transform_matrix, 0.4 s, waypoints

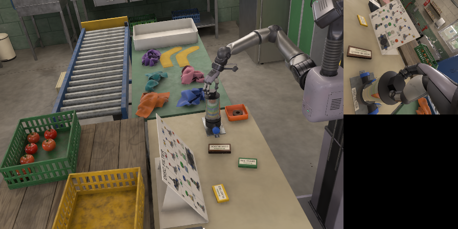R 493 -274 216, -1 -1 -100, 89 46 -2, 33, tips 12 16 104, 21 63 105, 5 61 105, -8 35 48. Base. Camera 750 1170 1093, -2 -83 -56, -99 10 -10
matrix: -0.458 0.889 -0.013 0.493 0.889 0.458 -0.011 -0.274 -0.004 -0.017 -1.000 0.216; gripper: 0.033; thumb: 0.012 0.016 0.104; index: 0.021 0.063 0.105; middle: 0.005 0.061 0.105; ring: -0.008 0.035 0.048
base: 0.000 0.000 0.000

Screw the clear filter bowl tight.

matrix: 0.427 0.904 -0.004 0.493 0.904 -0.427 0.000 -0.273 -0.001 -0.004 -1.000 0.216; gripper: 0.017; thumb: 0.015 0.028 0.102; index: 0.020 0.056 0.104; middle: 0.005 0.056 0.104; ring: -0.008 0.036 0.047
